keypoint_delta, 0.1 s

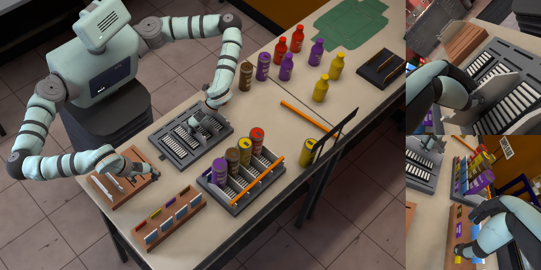R -192 1330 737, 0 100 0, 98 0 19, 46, tips 13 10 104, 20 68 105, 5 69 105. L -32 1442 1014, -5 99 9, 78 -2 63, 0, tips 13 -34 104, 18 -46 105, 4 -45 103. Base. Camera 1511, 0 82 57, 100 0 0

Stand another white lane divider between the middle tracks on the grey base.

R500500500495499500504499502t500500500i500500500m500501500 L500508501500500499500500499t502485494i499507497m500505498 B500500500
